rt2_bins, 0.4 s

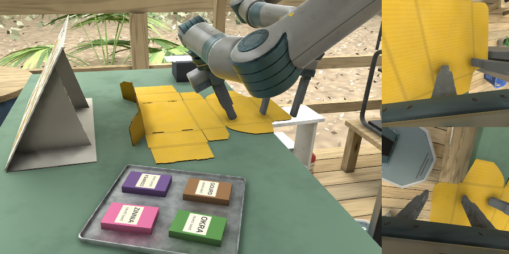R 318 -1 15, 16 6 -99, 92 36 17, 90. L 455 51 17, -40 -16 -90, -84 -32 43, 0. Base. Camera 440 1044 434, 12 -90 -42, -99 -14 1

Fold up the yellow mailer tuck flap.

0 137 132 129 128 128 128 76 128 128 126 128 128 128 255 128 128 128
